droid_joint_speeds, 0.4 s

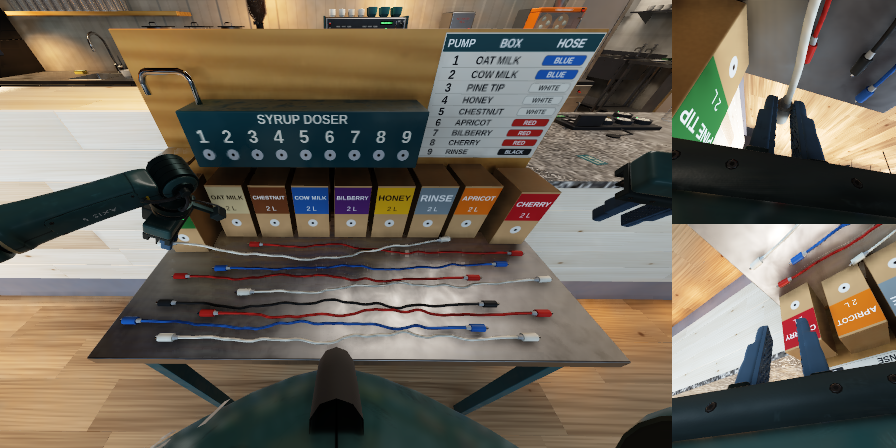R joints 145 93 -119 123 -102 96 -130, 391 -446 1077, 45 -20 -87, 39 92 -1, 26. L joints 80 57 -84 101 -122 105 -49, 482 392 925, 9 50 -86, -100 1 -9, 15. Torso joints 367. Base. Head 0 41. Camera 113 0 1303, 75 0 -66, 0 -100 0

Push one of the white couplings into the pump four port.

[-0.01, 0.01, -0.01, 0.01, -0.01, -0.01, 0.00, 0.77, 0.34, 0.23, -0.01, 0.25, 0.25, 0.22, -0.19, 1.00, 0.005, 0.000, 0.000, 0.000, 0.00, 0.00]
